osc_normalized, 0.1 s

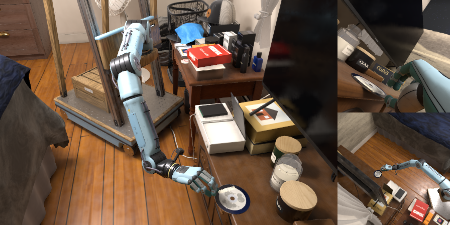R 1003 -524 24, 86 0 -52, 52 -1 86, 17, tips 15 32 123, 23 64 124, 6 63 124, -10 40 65, -22 39 59. Camera 1222 -1065 778, -48 65 -59, 81 59 0

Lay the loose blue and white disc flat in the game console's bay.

[0.044, 0.020, -0.011, -0.001, -0.032, 0.003, 0.55, 0.000, 0.000, 0.000, 0.000, 0.000, 0.000, 0.000, 0.000, 0.000, 0.000, 0.000, 0.000, 0.000, 0.000, 0.000]
